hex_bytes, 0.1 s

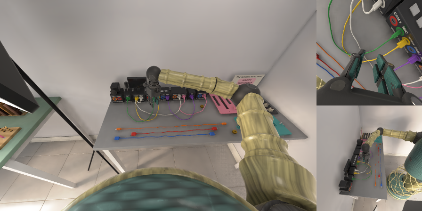R -33 534 567, -4 100 5, 80 0 61, 34. Base. Camera 645, 0 71 71, 100 0 0

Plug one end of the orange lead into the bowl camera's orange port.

8266BD8258248256B0B1B800800800
